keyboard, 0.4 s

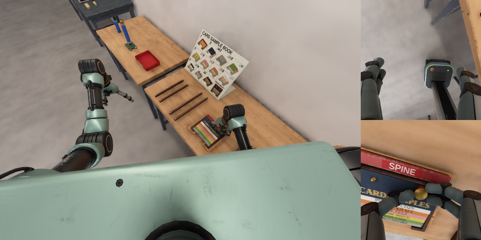R 242 710 273, 0 100 0, 84 0 -55, 18, tips 0 -19 129, 12 15 130, -12 17 130. L -364 588 410, 0 100 0, 99 0 12, 126, tips 0 75 145, 12 -74 147, -12 -74 147. Base. Camera 1609, 0 90 44, 100 0 0

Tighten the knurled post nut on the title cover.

R> r2 s1 q48 z8 thumb 0 -2 0 index 0 4 0 middle 0 3 0
